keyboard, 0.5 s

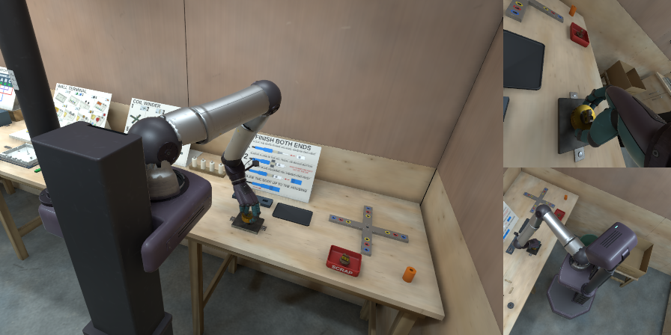R 38 738 911, 0 100 0, 60 1 -80, 46, tips 16 15 124, 24 77 125, 5 77 125, -10 43 56, -22 41 51. Base. Camera 786, 3 50 87, 100 -7 0

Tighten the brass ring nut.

> z15 thumb -1 -14 1 index 0 13 1 middle 1 14 1 ring 0 -1 4 little 0 -1 3
